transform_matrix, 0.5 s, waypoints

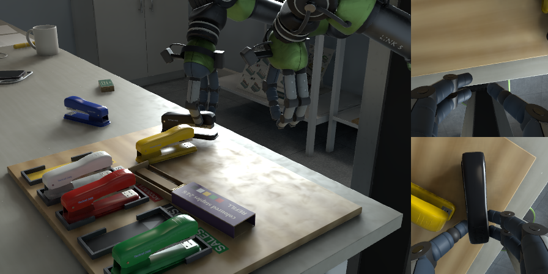R 348 -200 817, -4 -3 -100, -85 -53 5, 20, tips 0 -20 145, 12 17 147, -12 16 146. L 300 -29 857, 0 0 -100, -25 -97 0, 20, tips 0 19 145, 12 -18 147, -12 -18 147. Camera 873 525 1160, -54 -74 -40, -80 59 -1
right matrix: 0.532 -0.846 -0.044 0.348 -0.847 -0.531 -0.027 -0.200 0.000 0.052 -0.999 0.817; gripper: 0.020; thumb: 0.000 -0.020 0.145; index: 0.012 0.017 0.147; middle: -0.012 0.016 0.146
left matrix: 0.968 -0.249 0.003 0.300 -0.249 -0.968 0.001 -0.029 0.002 -0.002 -1.000 0.857; gripper: 0.020; thumb: 0.000 0.019 0.145; index: 0.012 -0.018 0.147; middle: -0.012 -0.018 0.147

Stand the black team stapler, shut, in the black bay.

right matrix: 0.701 -0.711 -0.051 0.397 -0.713 -0.701 -0.026 -0.160 -0.017 0.054 -0.998 0.894; gripper: 0.006; thumb: 0.000 0.000 0.135; index: 0.012 -0.002 0.139; middle: -0.012 0.000 0.139
left matrix: 0.968 -0.250 0.003 0.300 -0.250 -0.968 0.001 -0.029 0.003 -0.002 -1.000 0.857
